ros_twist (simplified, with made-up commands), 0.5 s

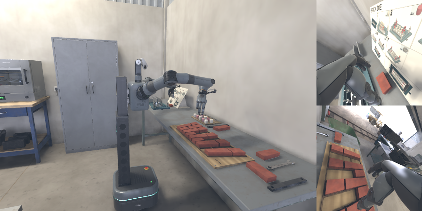R 478 -450 212, -2 -1 -100, -64 -77 2, 83, tips 17 -3 124, 28 96 125, 6 97 125, -13 40 67. L 601 599 151, 1 -2 -100, 5 -100 2, 87, tips 17 5 124, 28 -98 125, 6 -99 124, -13 -40 67. Base. Camera -166 -1538 530, 25 94 -22, 97 -26 1

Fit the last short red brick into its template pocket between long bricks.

right_twist: {linear: {x: 0.000, y: 0.000, z: 0.000}, angular: {x: 0.00, y: 0.00, z: 0.00}}
right_gripper: {position: 0.083}
right_thumb: {thumb_x: 0.000, thumb_y: 0.000, thumb_z: 0.000}
right_index: {index_x: 0.000, index_y: 0.000, index_z: 0.000}
right_middle: {middle_x: 0.000, middle_y: 0.000, middle_z: 0.000}
right_ring: {ring_x: 0.000, ring_y: 0.000, ring_z: 0.000}
left_twist: {linear: {x: 0.004, y: 0.056, z: -0.135}, angular: {x: 0.01, y: 0.00, z: 0.23}}
left_gripper: {position: 0.087}
left_thumb: {thumb_x: 0.000, thumb_y: 0.000, thumb_z: 0.000}
left_index: {index_x: 0.000, index_y: 0.000, index_z: 0.000}
left_middle: {middle_x: 0.000, middle_y: 0.000, middle_z: 0.000}
left_ring: {ring_x: 0.000, ring_y: 0.000, ring_z: 0.000}
cmd_vel: {linear: {x: 0.000, y: 0.000}, angular: {z: 0.000}}
